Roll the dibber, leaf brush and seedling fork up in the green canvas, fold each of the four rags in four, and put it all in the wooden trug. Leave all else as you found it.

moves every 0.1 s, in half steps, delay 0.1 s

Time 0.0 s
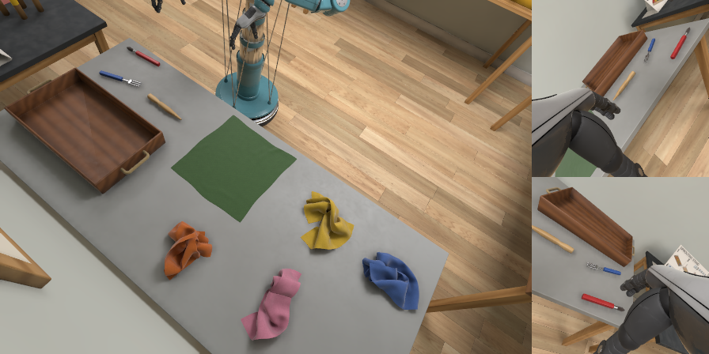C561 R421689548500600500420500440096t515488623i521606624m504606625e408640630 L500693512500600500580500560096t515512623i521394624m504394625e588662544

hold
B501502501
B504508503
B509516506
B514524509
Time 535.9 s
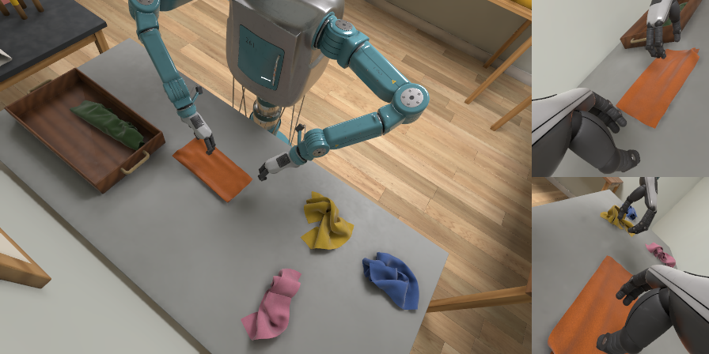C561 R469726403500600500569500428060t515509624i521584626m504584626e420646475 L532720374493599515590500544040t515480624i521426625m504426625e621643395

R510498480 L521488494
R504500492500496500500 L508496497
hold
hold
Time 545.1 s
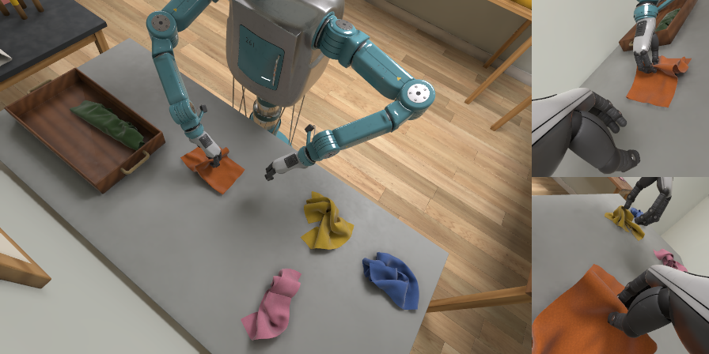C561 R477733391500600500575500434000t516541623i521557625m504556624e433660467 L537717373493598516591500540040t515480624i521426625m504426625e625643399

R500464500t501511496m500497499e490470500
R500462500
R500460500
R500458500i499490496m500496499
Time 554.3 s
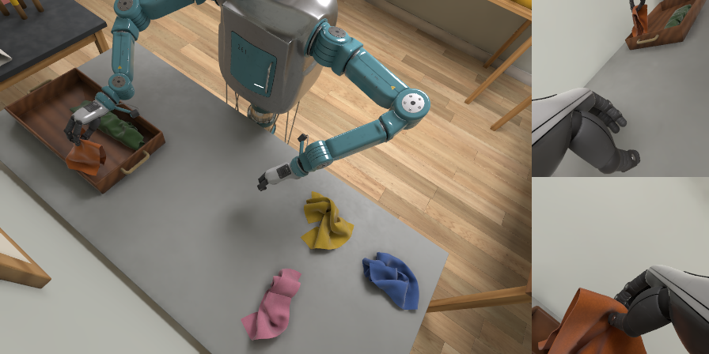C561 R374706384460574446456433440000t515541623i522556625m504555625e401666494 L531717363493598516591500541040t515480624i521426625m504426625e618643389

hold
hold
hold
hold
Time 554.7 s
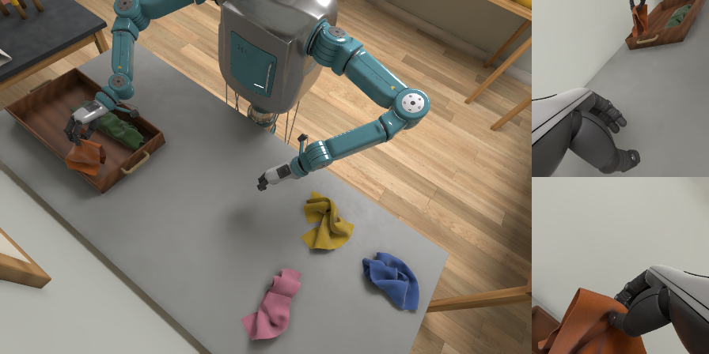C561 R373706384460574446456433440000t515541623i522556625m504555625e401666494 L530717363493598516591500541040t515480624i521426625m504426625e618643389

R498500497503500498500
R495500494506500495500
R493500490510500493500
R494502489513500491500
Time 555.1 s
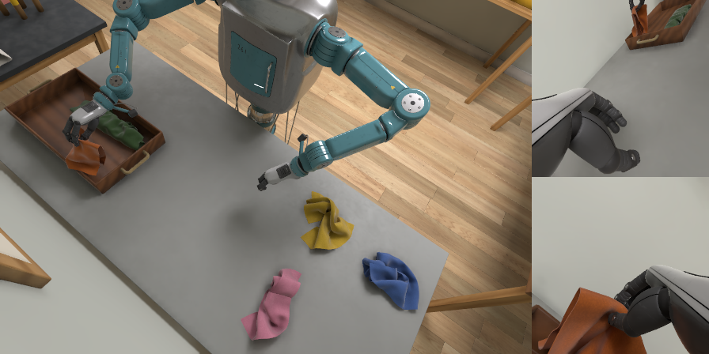C561 R373706383462577449455436438000t515541623i522556625m504555625e401665493 L530717363493598516591500541040t515480624i521426625m504426625e618643389

R493500488514500489500
R491500487514500489500
R488500487514500489500
R492500486514500489500
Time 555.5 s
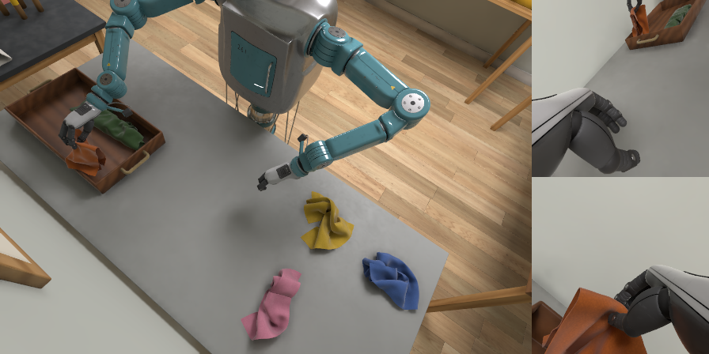C561 R371706381468584457450446432000t515541623i522556625m504555625e401660489 L530717363493598516591500541040t515480624i521426625m504426625e618643389

R491500487514500489500
R492500486514500489500
R491500487514500489500
R492498489512500489500
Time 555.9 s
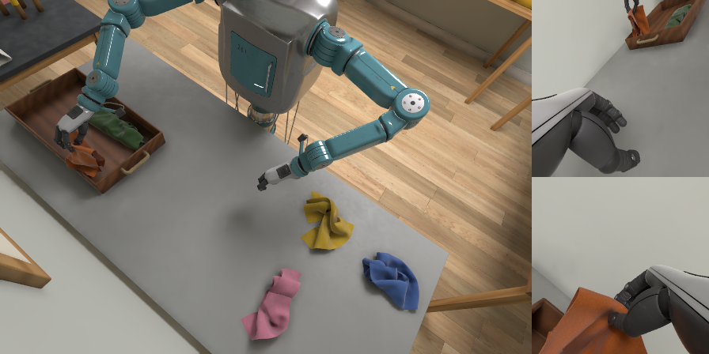C561 R370707378474590466447457427000t515541623i522556625m504555625e402655483 L530717363493598516591500541040t515480624i521426625m504426625e618643389

R491498492510500493500
R494500492508500494500e509480476
R498500494
hold
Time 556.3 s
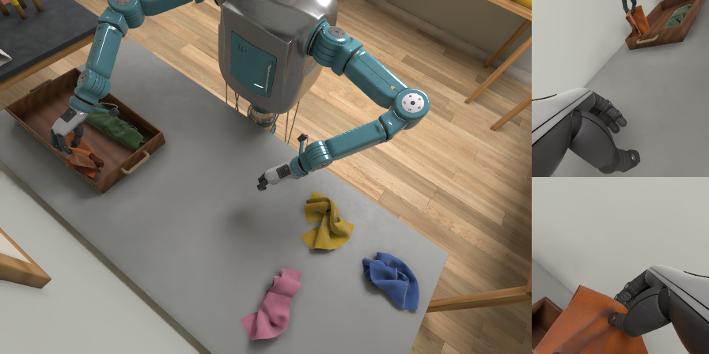C561 R368707376479594472445465424000t515541623i522556625m504555625e404651478 L530717363493598516591500541040t515480624i521426625m504426625e618643389

hold
hold
hold
hold
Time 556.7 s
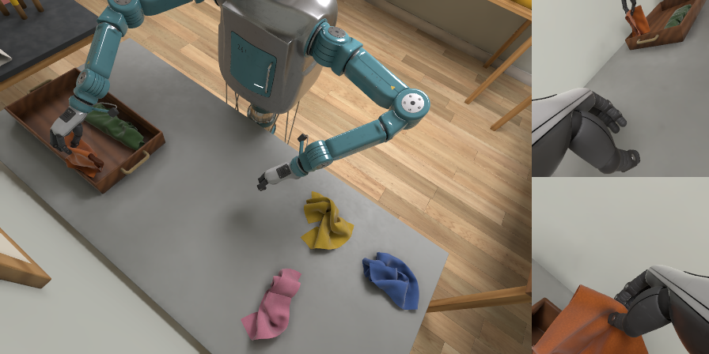C561 R368707376479594472444465424000t515541623i522556625m504555625e405650477 L530717363493598516591500541040t515480624i521426625m504426625e618643389

hold
hold
hold
hold
R494504492502498499500
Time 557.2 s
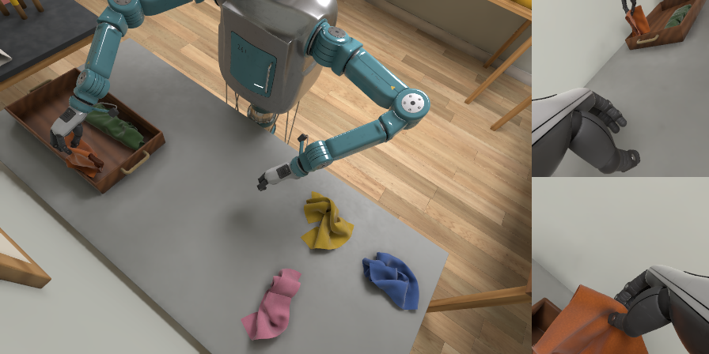C561 R368707376479594472444465424000t515541623i522556625m504555625e405650477 L530717363493598516591500541040t515480624i521426625m504426625e618643389

R489508486
R487510482
R489510486
R492512493
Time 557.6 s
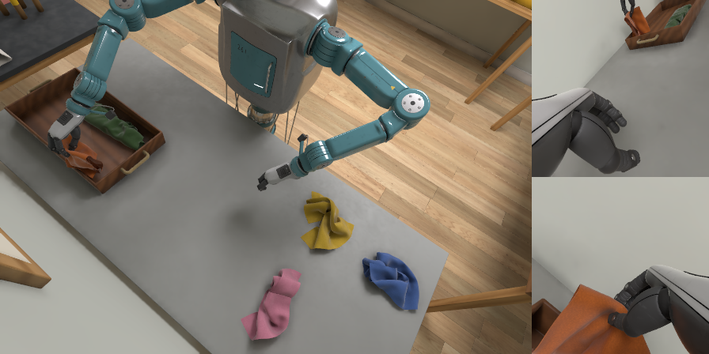C561 R367708374480594473445466424000t515541623i522556625m504555625e407651474 L530717363493598516591500541040t515480624i521426625m504426625e618643389

R500516500
R506518508
R511520514
R513522521
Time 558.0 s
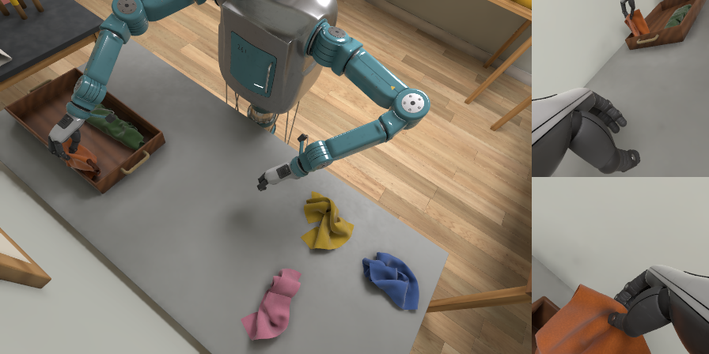C561 R366711374480594473445466424000t515541623i522556625m504555625e408653472 L530717363493598516591500541040t515480624i521426625m504426625e618643389

R515524524
R517522523
R515522521
R515520521
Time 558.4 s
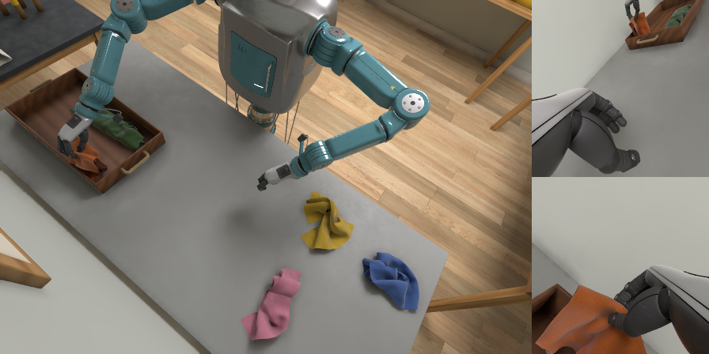C561 R369716378480594472445466424000t515541623i522556625m504555625e405656478 L530717363493598516591500541040t515480624i521426625m504426625e618643389

R517522523
R518522524
R518520524
R518520524e493504520
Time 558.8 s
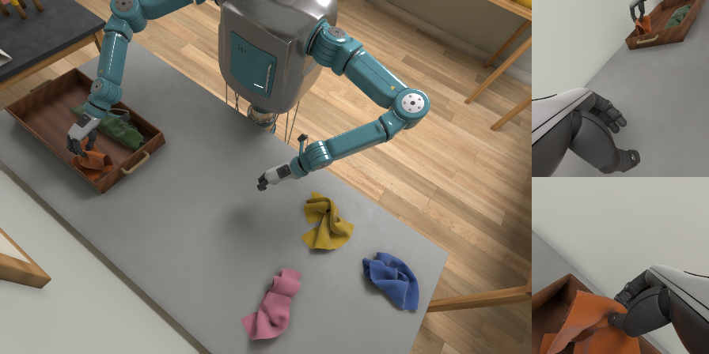C561 R373720383480594472445466424000t515541623i522556625m504555625e403658483 L530717363493598516591500541040t515480624i521426625m504426625e618643389

R517518523
R517518523
R517520523500500500500
R515518521498500501500
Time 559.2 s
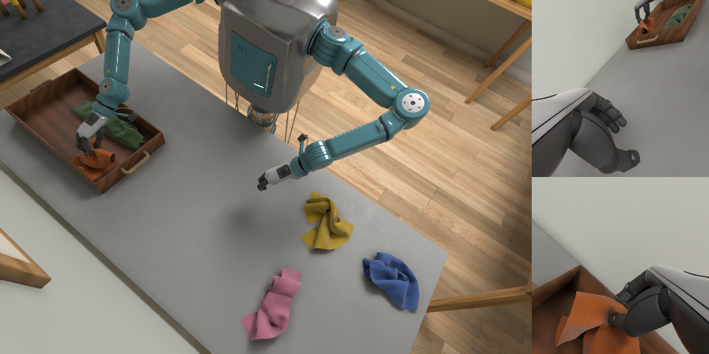C561 R376724388480594472445466424000t515541623i522556625m504555625e402660487 L530717363493598516591500541040t515480624i521426625m504426625e618643389

R515514521
R515514521498500501500
R514514519
R513514518498500501500
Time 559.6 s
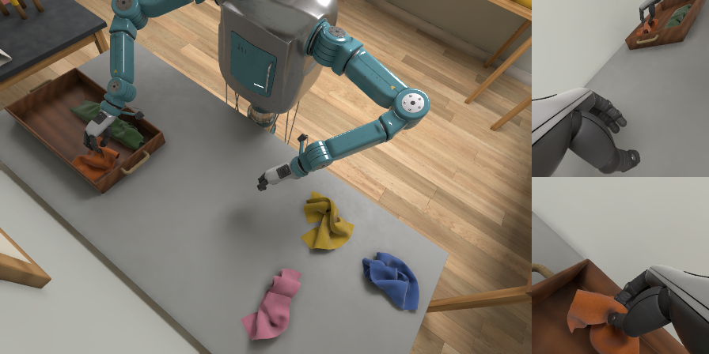C561 R380727392479593471445464424000t515541623i522556625m504555625e401663492 L530717363493598516591500541040t515480624i521426625m504426625e618643389

R511510514
R511510514498500501500
R509508513
R506506508
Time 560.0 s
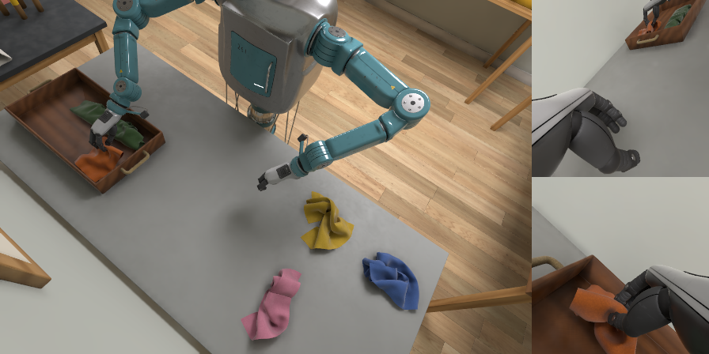C561 R382730395478593470445463425000t515541623i522556625m504555625e401665495 L530717363493598516591500541040t515480624i521426625m504426625e618643389

hold
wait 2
R501500502
R504502505498500501500
R506504508
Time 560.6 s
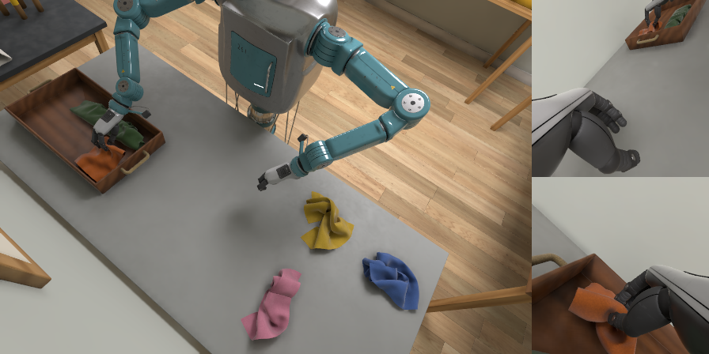C561 R383730396478593470445463425000t515541623i522556625m504555625e401665496 L530717363493598516591500541040t515480624i521426625m504426625e618643389

R507506510498500501500
R506506511497500502500
R506506511
R506506508498500501500
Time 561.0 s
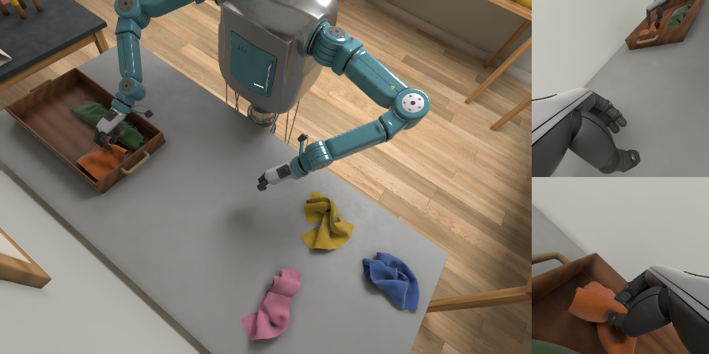C561 R384731398477592469446461425000t515541623i522556625m504555625e400667498 L530717363493598516591500541040t515480624i521426625m504426625e618643389

R506506508498500501500
R507506510498500501500
R507506510498500501500
R506506508497500502500
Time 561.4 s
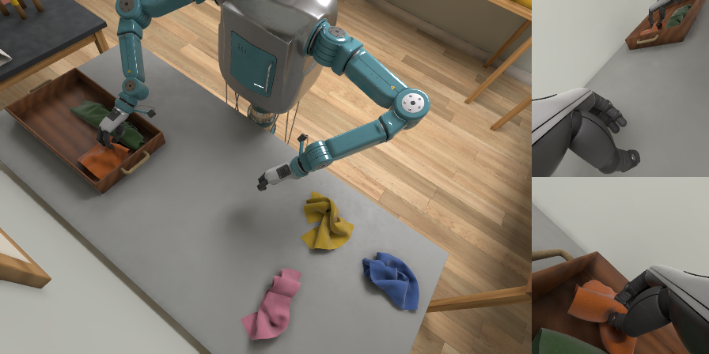C561 R385733400476592467446460426000t515541623i522556625m504555625e401668500 L530717363493598516591500541040t515480624i521426625m504426625e618643389

R504506509
R506506511498500501500e498500507
R507504510498500501500
R506506508498500501500
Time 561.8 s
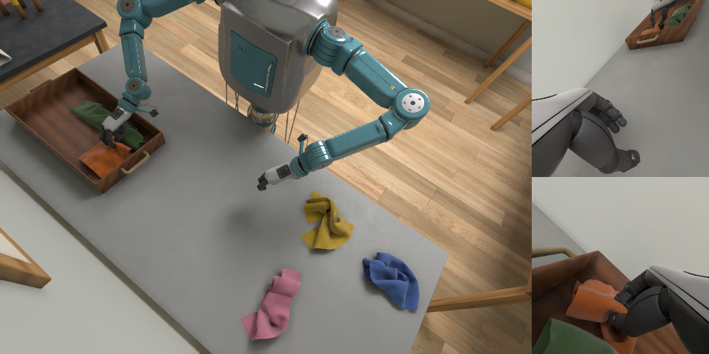C561 R386734402475591466447458427000t515541623i522556625m504555625e401669502 L530717363493598516591500541040t515480624i521426625m504426625e618643389

R506508508498500501500
R507506510498500501500
R507506510497500502500
R506506511
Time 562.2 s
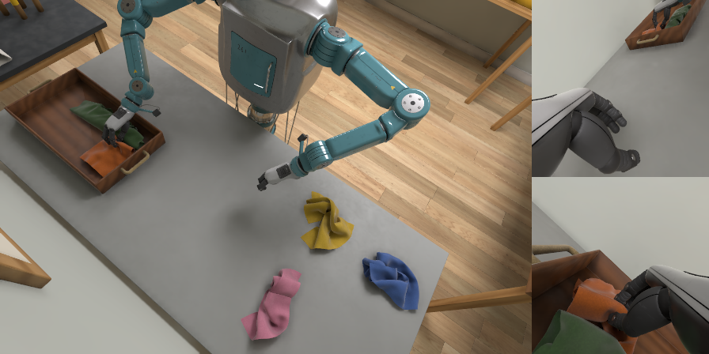C561 R388735404474590465447456427000t515541623i522556625m504555625e401670503 L530717363493598516591500541040t515480624i521426625m504426625e618643389

R504506509498500501500
R505504506
hold
hold
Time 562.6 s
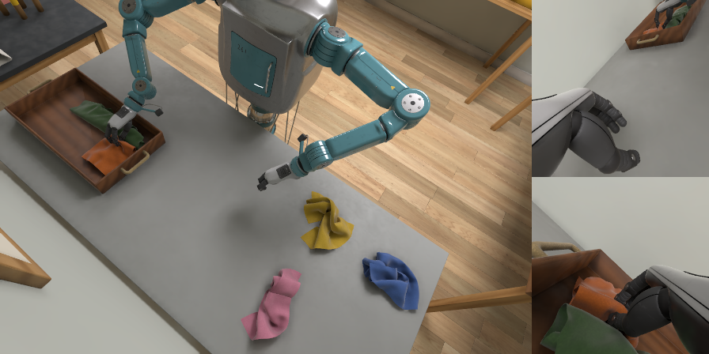C561 R389736406473589464448455428000t515541623i522556625m504555625e401671505 L530717363493598516591500541040t515480624i521426625m504426625e618643389

hold
R499502498498500501500
R496502495
R495504494497500500500
R493502490
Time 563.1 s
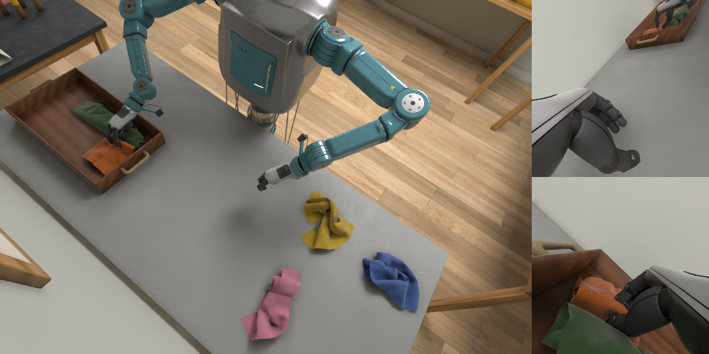C561 R388736405473589463448454428000t515541623i522556625m504555625e401672505 L530717363493598516591500541040t515480624i521426625m504426625e618643389

R491504492497500502500
R493504490
R494506492
R494504492498500501500
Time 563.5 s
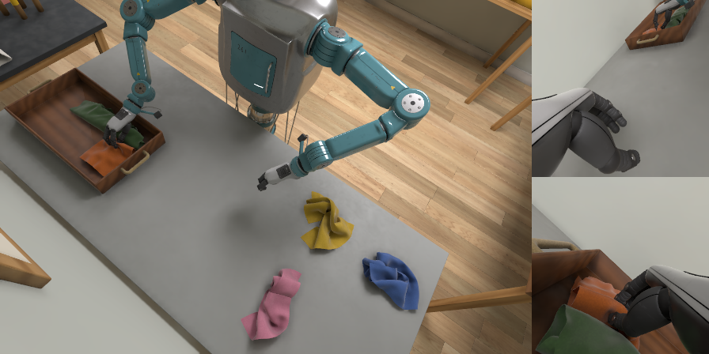C561 R387737403472588461448452429000t515541623i522556625m504555625e402673504 L530717363493598516591500541040t515480624i521426625m504426625e618643389

R494504492497500502500
R494504492
R494506492
R494506492498502501500
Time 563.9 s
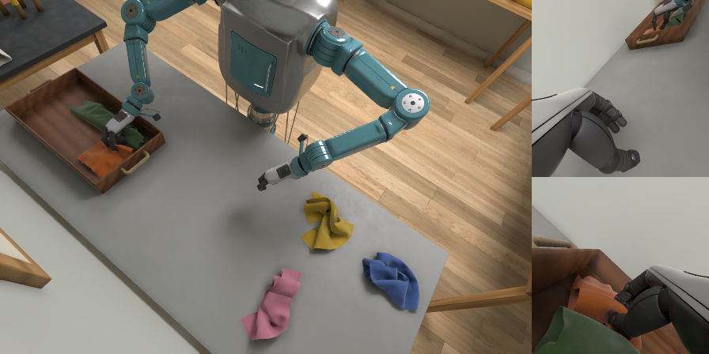C561 R386738402471587460449451430000t515541623i522556625m504555625e403674502 L530717363493598516591500541040t515480624i521426625m504426625e618643389

R494506492
R495504494498500501500
hold
hold
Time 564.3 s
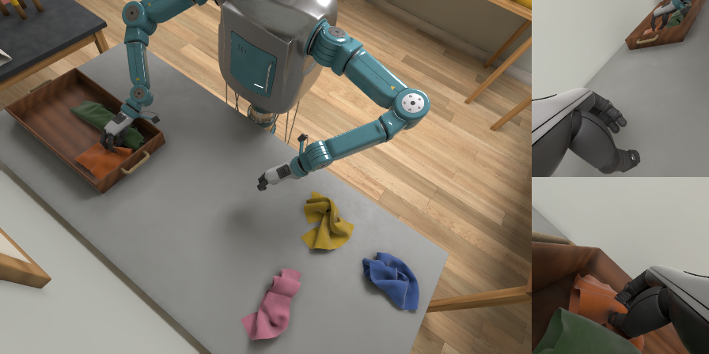C561 R384739400471587459449450430000t515541623i522556625m504555625e404676501 L530717363493598516591500541040t515480624i521426625m504426625e618643389

hold
Rt501509497i498492497m501498499
Rt500500499i499500499m500504500
Rt500491501i499507500m500508500
Rt500488501i500508500m500509500
Rt500488501i500508500
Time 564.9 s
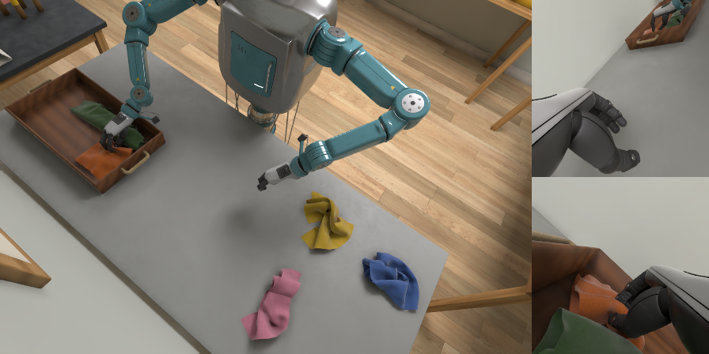C561 R385739400471586459449450430003t515539623i521557625m504558625e404676501 L530717363493598516591500541040t515480624i521426625m504426625e618643389

Rt500494500i500504500
Rt500498500i500501500
hold
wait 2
R501498502
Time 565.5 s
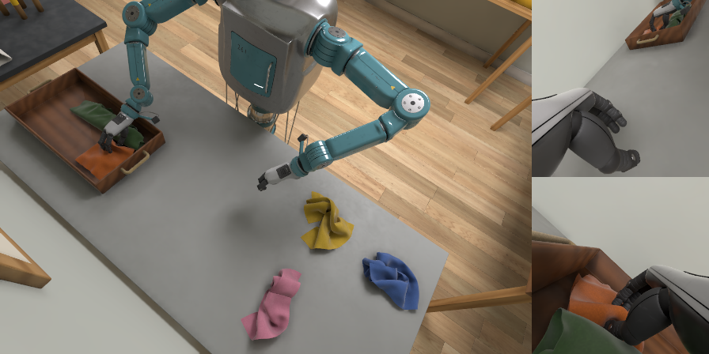C561 R385739400471586459449450430020t515529624i521564625m504564625e404676501 L530717363493598516591500541040t515480624i521426625m504426625e618643389

R502494503t500500501
R504492505
R504490505
R502490506
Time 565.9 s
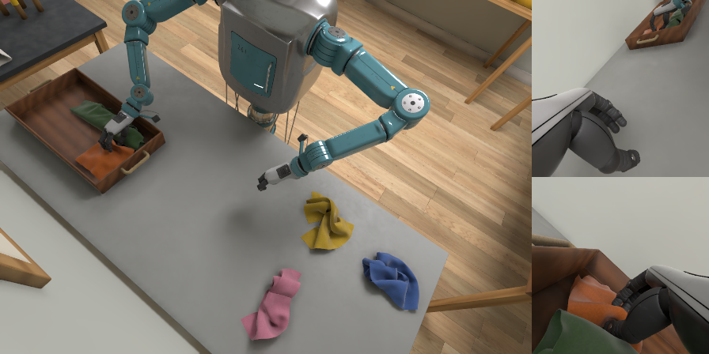C561 R385738401470586459449450430021t515529625i521564625m504564625e403675502 L530717363493598516591500541040t515480624i521426625m504426625e618643389

R505488506e494486505
R506486508
R506484508
R506486508
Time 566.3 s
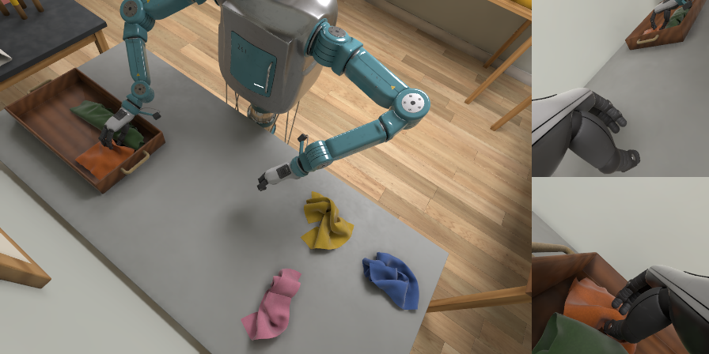C561 R386735402470586459449450430020t515529625i521564625m504564625e402673503 L530717363493598516591500541040t515480624i521426625m504426625e618643389

R506484508
R507480510
R508476511502500499500t500498499i500502500m500502500
R509470508508500494500t500492499i500508500m500508500
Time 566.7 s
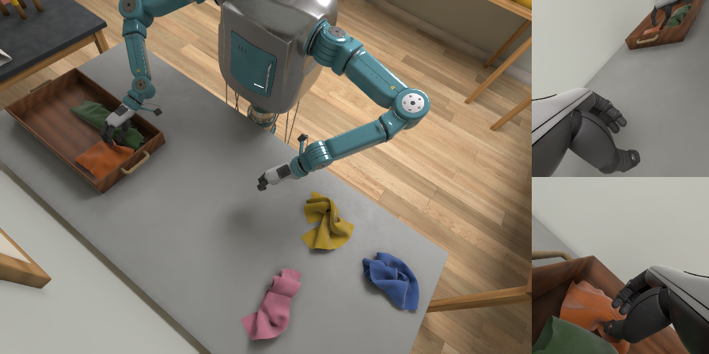C561 R387731404471586459449450430020t515529625i521564625m504564625e401671505 L530717363493598516591500541040t515480624i521426625m504426625e618643389

R509462508516500488500t500490499i500510500m500510500
R513452508519500486500t500492500
R518446507521500485500
R520444507519500486500i500501500e485444493
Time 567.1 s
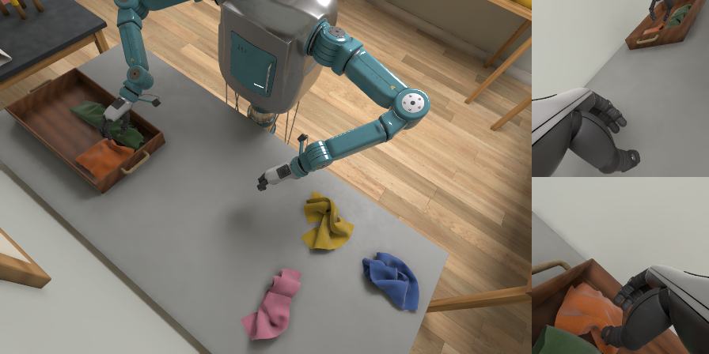C561 R390723406477592469445462426039t515520624i521574625m504574625e398664507 L530717363493598516591500541040t515480624i521426625m504426625e618643389

R519442506518500487500
R519446506516500488500
R516452505514500489500
R510470503
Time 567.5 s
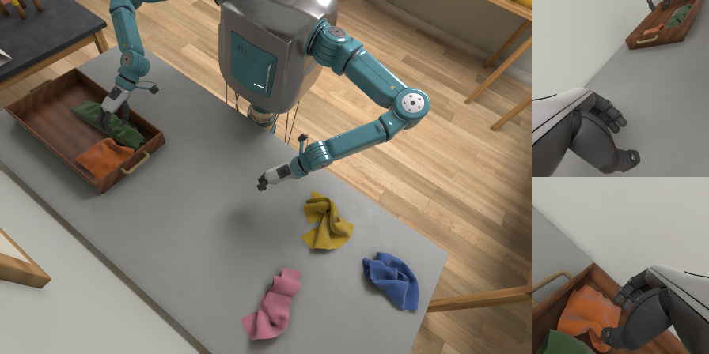C561 R394712408486597480443476422041t515519624i521574625m504575625e396654506 L530717363493598516591500541040t515480624i521426625m504426625e618643389

R503488500503500498500
hold
hold
hold
B499502500
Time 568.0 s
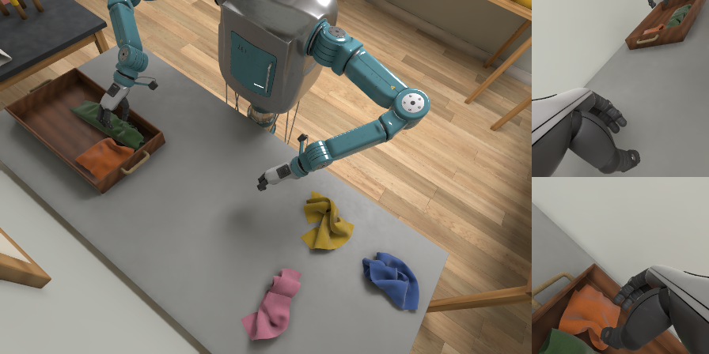C561 R395709409488598483442479421041t515519624i521574625m504575625e395652505 L530717363493598516591500541040t515480624i521426625m504426625e618643389

B498508500
B496518500
B494527500
B493536500
